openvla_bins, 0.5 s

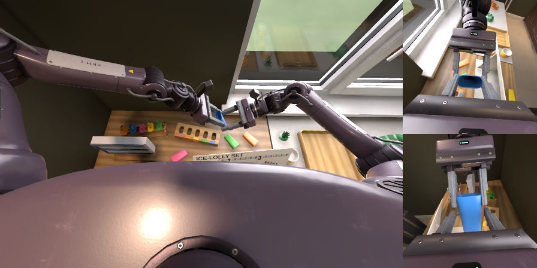R 88 -53 609, -90 29 32, -11 -86 49, 65. L 71 -66 586, 73 27 62, 11 86 -50, 49. Base. Head 0 66. Camera 848, 0 -40 -92

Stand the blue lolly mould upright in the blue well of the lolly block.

154 126 111 127 128 125 150 127 129 134 131 126 132 91 128 128 128 128 128
